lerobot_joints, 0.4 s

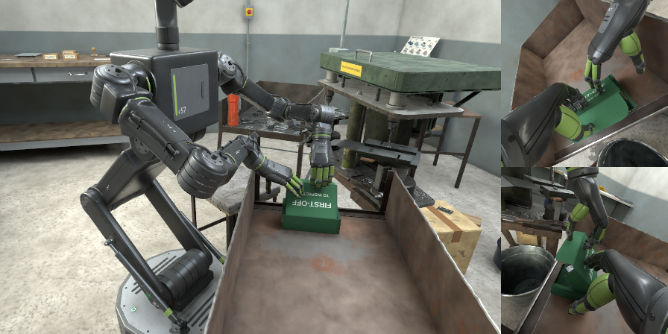R joints 64 7 -106 110 10 -72 107, 349 152 729, 5 33 -94, 94 29 15, 88, tips 15 -5 125, 21 98 126, 4 98 125, -13 99 122, -28 99 105. L joints 30 50 -33 108 72 -77 -30, 425 228 756, -5 13 -99, -41 90 14, 36, tips 15 -21 125, 21 -73 125, 4 -73 126, -12 -74 122, -28 -76 109. Torso joints 329. Base. Camera 740 -744 1253, -46 79 -41, 86 51 2
{"right_j1.pos": 63.5, "right_j2.pos": 6.7, "right_j3.pos": -105.8, "right_j4.pos": 109.7, "right_j5.pos": 9.8, "right_j6.pos": -72.4, "right_j7.pos": 107.5, "right_grip.pos": 92, "right_thumb_x.pos": 15.1, "right_thumb_y.pos": -4.9, "right_thumb_z.pos": 124.6, "right_index_x.pos": 21.2, "right_index_y.pos": 98.4, "right_index_z.pos": 125.7, "right_middle_x.pos": 3.9, "right_middle_y.pos": 98.4, "right_middle_z.pos": 125.2, "right_ring_x.pos": -12.5, "right_ring_y.pos": 99.0, "right_ring_z.pos": 121.8, "right_little_x.pos": -28.0, "right_little_y.pos": 99.1, "right_little_z.pos": 105.2, "left_j1.pos": 29.9, "left_j2.pos": 50.3, "left_j3.pos": -33.5, "left_j4.pos": 107.6, "left_j5.pos": 72.3, "left_j6.pos": -76.7, "left_j7.pos": -30.2, "left_grip.pos": 38, "left_thumb_x.pos": 14.7, "left_thumb_y.pos": -21.4, "left_thumb_z.pos": 124.5, "left_index_x.pos": 20.9, "left_index_y.pos": -72.8, "left_index_z.pos": 125.3, "left_middle_x.pos": 4.4, "left_middle_y.pos": -72.7, "left_middle_z.pos": 125.5, "left_ring_x.pos": -12.3, "left_ring_y.pos": -73.6, "left_ring_z.pos": 121.9, "left_little_x.pos": -27.7, "left_little_y.pos": -75.8, "left_little_z.pos": 109.3, "t1.pos": 329.4, "forward.pos": 0.0, "left.pos": 0.0, "turn_left.pos": 0.0}

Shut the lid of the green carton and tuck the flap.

{"right_j1.pos": 63.0, "right_j2.pos": 9.5, "right_j3.pos": -104.4, "right_j4.pos": 111.2, "right_j5.pos": 9.4, "right_j6.pos": -69.5, "right_j7.pos": 108.7, "right_grip.pos": 91, "right_thumb_x.pos": 15.2, "right_thumb_y.pos": -4.8, "right_thumb_z.pos": 124.7, "right_index_x.pos": 21.3, "right_index_y.pos": 98.4, "right_index_z.pos": 125.8, "right_middle_x.pos": 4.0, "right_middle_y.pos": 97.9, "right_middle_z.pos": 125.2, "right_ring_x.pos": -12.5, "right_ring_y.pos": 99.2, "right_ring_z.pos": 121.8, "right_little_x.pos": -27.8, "right_little_y.pos": 98.8, "right_little_z.pos": 105.7, "left_j1.pos": 31.7, "left_j2.pos": 49.1, "left_j3.pos": -35.4, "left_j4.pos": 107.1, "left_j5.pos": 70.0, "left_j6.pos": -79.2, "left_j7.pos": -28.7, "left_grip.pos": 38, "left_thumb_x.pos": 14.8, "left_thumb_y.pos": -21.1, "left_thumb_z.pos": 124.6, "left_index_x.pos": 20.9, "left_index_y.pos": -73.1, "left_index_z.pos": 125.4, "left_middle_x.pos": 3.5, "left_middle_y.pos": -73.1, "left_middle_z.pos": 125.6, "left_ring_x.pos": -12.4, "left_ring_y.pos": -73.5, "left_ring_z.pos": 121.9, "left_little_x.pos": -27.7, "left_little_y.pos": -75.6, "left_little_z.pos": 109.3, "t1.pos": 329.3, "forward.pos": 0.0, "left.pos": 0.0, "turn_left.pos": 0.0}
